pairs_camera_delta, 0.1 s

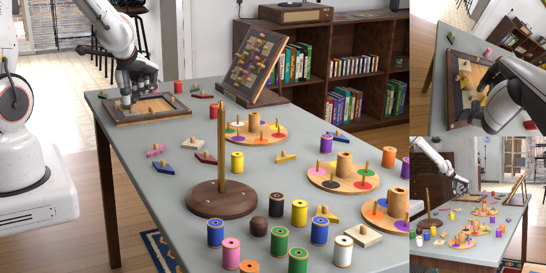R -218 -91 1441, 2 91 42, 17 -42 89, 12, tips 25 42 154, 25 88 156, 9 63 94, -14 58 83, -32 59 75. Base. Camera 1246, -1 -93 -37

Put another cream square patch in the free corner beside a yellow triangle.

position x=+24 y=-9 z=-20 rotation rx=-0.1 ry=+3.1 rz=+1.2 grip=+2 thumb thumb_x=+0 thumb_y=+0 thumb_z=+0 index index_x=+0 index_y=+3 index_z=+0 middle middle_x=-1 middle_y=+0 middle_z=+8 ring ring_x=+0 ring_y=+0 ring_z=+6 little little_x=+1 little_y=-3 little_z=+6 | base forward=+0 left=+0 turn_left=+0.0
